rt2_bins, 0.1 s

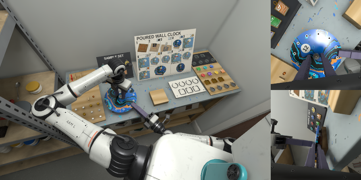R 336 309 42, 39 92 0, 0 0 -100, 6. L 355 402 70, 0 0 -100, -16 -99 0, 36. Base. Camera 23 207 744, 51 16 -85, 36 -93 4

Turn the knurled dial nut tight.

0 128 128 128 128 128 128 255 126 132 138 128 129 153 202 128 128 128
